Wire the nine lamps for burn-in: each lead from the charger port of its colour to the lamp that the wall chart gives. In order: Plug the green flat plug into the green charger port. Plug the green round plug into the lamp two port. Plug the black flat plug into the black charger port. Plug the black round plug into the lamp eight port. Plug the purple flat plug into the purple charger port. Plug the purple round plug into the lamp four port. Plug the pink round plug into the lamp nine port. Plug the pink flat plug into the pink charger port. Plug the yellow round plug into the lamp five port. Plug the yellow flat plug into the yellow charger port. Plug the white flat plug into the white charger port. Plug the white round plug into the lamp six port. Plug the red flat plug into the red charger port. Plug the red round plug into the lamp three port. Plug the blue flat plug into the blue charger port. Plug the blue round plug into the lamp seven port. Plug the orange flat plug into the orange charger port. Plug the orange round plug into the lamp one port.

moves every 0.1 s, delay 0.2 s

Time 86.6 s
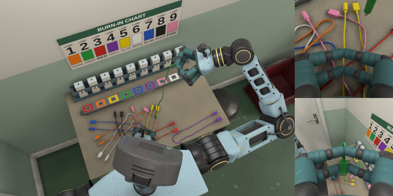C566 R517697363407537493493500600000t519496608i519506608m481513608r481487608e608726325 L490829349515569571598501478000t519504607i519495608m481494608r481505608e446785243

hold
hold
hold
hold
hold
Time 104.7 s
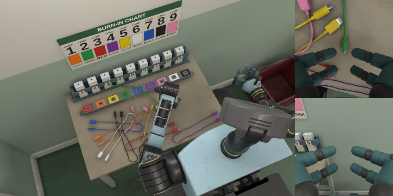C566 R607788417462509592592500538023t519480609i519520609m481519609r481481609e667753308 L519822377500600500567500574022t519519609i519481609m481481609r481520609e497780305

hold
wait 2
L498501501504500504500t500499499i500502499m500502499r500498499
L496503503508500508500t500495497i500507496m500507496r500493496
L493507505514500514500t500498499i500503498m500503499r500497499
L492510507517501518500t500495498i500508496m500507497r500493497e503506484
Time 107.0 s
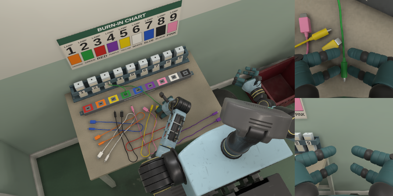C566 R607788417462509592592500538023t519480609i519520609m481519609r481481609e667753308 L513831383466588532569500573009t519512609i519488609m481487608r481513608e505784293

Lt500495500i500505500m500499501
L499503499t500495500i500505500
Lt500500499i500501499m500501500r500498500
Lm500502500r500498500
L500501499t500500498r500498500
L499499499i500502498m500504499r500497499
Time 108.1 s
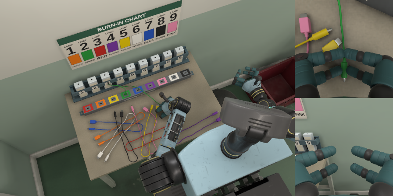C566 R607788417462509592592500538023t519480609i519520609m481519609r481481609e667753308 L513831383466588532569500573000t519506607i519494607m481490608r481512608e505784293

Lt500501500i500499500
L501499498
L502497497t500497498i500504497m500505497r500495497
L505495494t500495497i500507495m500508494r500491494
L507493492t500495497i500507495m500509494
L510495489500499500500t500499499i500502499m500504497r500496497
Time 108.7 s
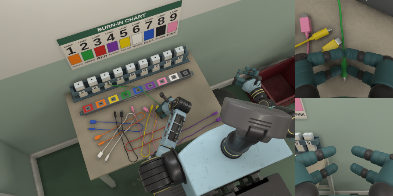C566 R607788417462509592592500538023t519480609i519520609m481519609r481481609e667753308 L513831382466588532568500573000t519507608i519493607m481489609r481512609e505784293

L511500488t500502501i500499501m500500499r500499500
L510504489i500498501
L508506491m500501499r500499499
L505505494t500499499i500501499m500503498r500497498
Lt500496497i500505496m500507495r500494495
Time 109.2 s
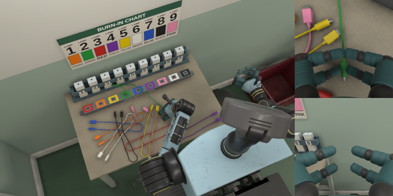C566 R607788417462509592592500538023t519480609i519520609m481519609r481481609e667753308 L517830379465588532568500573000t519508608i519493608m481489608r481512609e507784291

Lt500495496i500508494m500509494r500491494
Li500507495
Lt500499500i500501499m500504498r500497498
Lt500502501i500498501m500501500r500500501
Lt500502501i500498501r500500501
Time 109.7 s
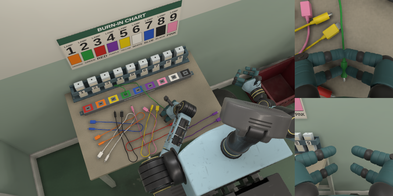C566 R607788417462509592592500538023t519480609i519520609m481519609r481481609e667753308 L519831378465588532568500573000t519506607i519495606m481490607r481511608e508785290

Lt500504501i500496501m500498500r500501500
Lt500509501i500491502m500494501r500504500
Lt500511501i500488502m500492501r500507500
Lm500493501
Lr500505500
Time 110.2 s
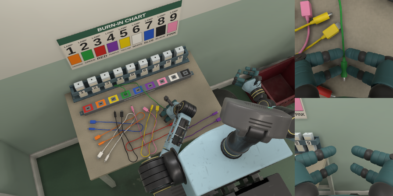C566 R607788417462509592592500538023t519480609i519520609m481519609r481481609e667753308 L519831378465588531568500573005t519511608i519490608m481488608r481513608e508785290

Lt500501500i500498500m500496501r500504501
hold
Lm500497501r500501501
L500499499r500501501
L500497499
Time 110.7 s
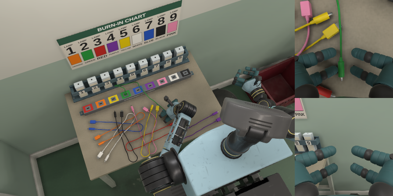C566 R607788417462509592592500538023t519480609i519520609m481519609r481481609e667753308 L519831378465588531568500573022t519519609i519481609m481481609r481519609e508785290

L500491499500500499500
L501486498498500497500m500501500r500499500
L503482496494500493500
L505482494490500488500
L507483492485500484500e503497514
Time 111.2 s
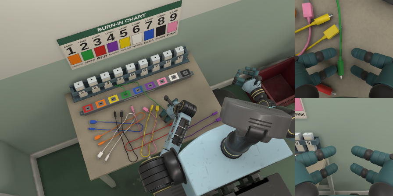C566 R607788417462509592592500538023t519480609i519520609m481519609r481481609e667753308 L519829377466589531568500573022t519519609i519481609m481479609r481520609e508785290

L509486491483500481500e496496520
L509490490482500481500e491495522
L509492491484500482500e494495519
L507495493487500486500e496496515
L505497494490500490500e497497511
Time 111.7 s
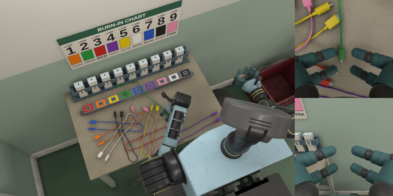C566 R607788417462509592592500538023t519480609i519520609m481519609r481481609e667753308 L522823374486598513568500574022t519519609i519481609m481480609r481519609e508783295

L502498496494500494500
hold
hold
hold
hold
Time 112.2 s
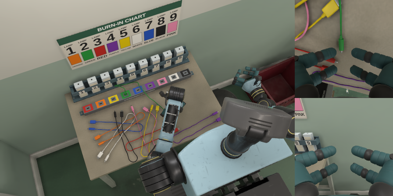C566 R607788417462509592592500538023t519480609i519520609m481519609r481481609e667753308 L525822372500600500568500573022t519519609i519481609m481480609r481519609e507782299

L496504501t500499499i500502499m500502499r500498499
L491508504500499500500t500497498i500505497m500505497r500495497
L486515506t500499500i500502499m500502499r500498499
L484520508500498500500t500497499i500505498m500505498r500495498
L485524507t500500501i500501500m500501500r500499500
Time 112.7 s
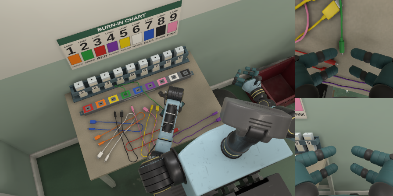C566 R607788417462509592592500538023t519480609i519520609m481519609r481481609e667753308 L523823373500600500567500574018t519518608i519483608m481483608r481517608e506782299

L487524506t500497498i500505498m500505498r500496498
L492521503t500500501i500498502m500498502r500502502
L495518501m500498502
L498513499
L499508499
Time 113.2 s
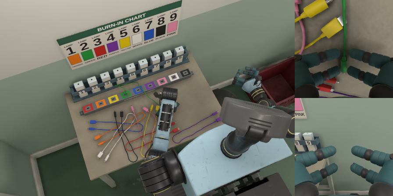C566 R607788417462509592592500538023t519480609i519520609m481519609r481481609e667753308 L518833376500600499566501575014t519516608i519486608m481486608r481514608e504782301

L499506499
Lt500501501
Lm500499501
Lt500501502r500502502
Lm500499502
Li500498502
Lt500496501i500504501m500504501r500496501
hold
Lt500496501m500504501r500496501
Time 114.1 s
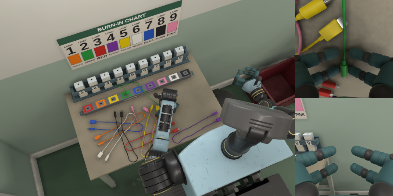C566 R607788416462509592592500538023t519480609i519520609m481519609r481481609e667753308 L518834376500600500566500575016t519516608i519484608m481484608r481515608e504782301

Lt500496501i500504501m500504501r500496501
Lt500496501i500504501m500499501r500501501
Lt500496501i500504501
Lt500496501i500504501
Lt500496501i500504501
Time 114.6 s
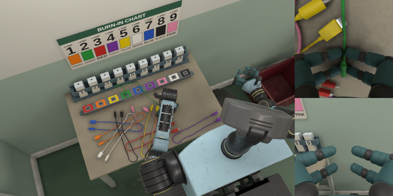C566 R608788416462509592592500538023t519480609i519520609m481519609r481481609e667753308 L518834376500600500566500575003t519509608i519490608m481488608r481512608e504782301

Lt500496501i500504501
Lt500500501i500500501m500500501r500500501
Lt500498499i500503498m500504499r500496499
Lt500496497i500506496m500507496r500493496
Lt500495496i500508494m500508495r500492495
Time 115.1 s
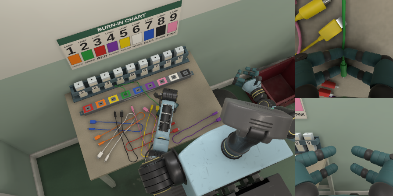C566 R608788416462509592592500538023t519480609i519520609m481519609r481481609e667753308 L518834376500600500566500575000t519506609i519492609m481487608r481513608e504782301

Li500508495
L499502498t500496498
L499498498i500507496m500507497
L499491498
L499484498
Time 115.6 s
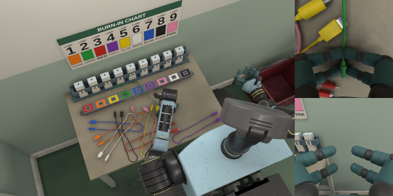C566 R607788417462509592592500538023t519480609i519520609m481519609r481481609e667753308 L518834376500600500566500575000t519505607i519493607m481489607r481511607e504782301

L499482498
L500487499
hold
Lm500507495
hold
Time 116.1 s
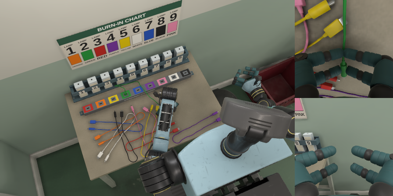C566 R607788417462509592592500538023t519480609i519520609m481519609r481481609e667753308 L518830376500600500566500575000t519506608i519493608m481489608r481511607e505782301

hold
L499490499e496500501
L497480499502500501500
L494466501508501507500
L490456503517503514500
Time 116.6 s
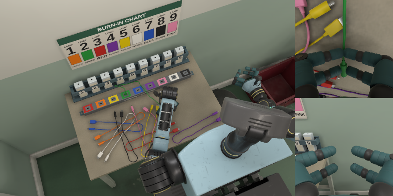C566 R607788417462509592592500538023t519480609i519520609m481519609r481481609e667753308 L518828376500600500566500575000t519506608i519493608m481489608r481511607e504782301

L484451506527505521500
L477449508535506525500e483508470
L469449511539507525500
L462450515541508523500
L455451519540509519500
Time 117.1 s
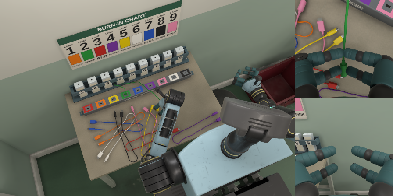C566 R607788417462509592592500538023t519480609i519520609m481519609r481481609e667753308 L511810379478593531571493570000t519506608i519493608m481489608r481511607e500784295

L448453522538510515500r500493496e448493466
L443456524535510510500e455491466
L438459525532510507500i500507495e459489469
L435461526528509504500e466488475
L432463525525509503500t500495497e469488482
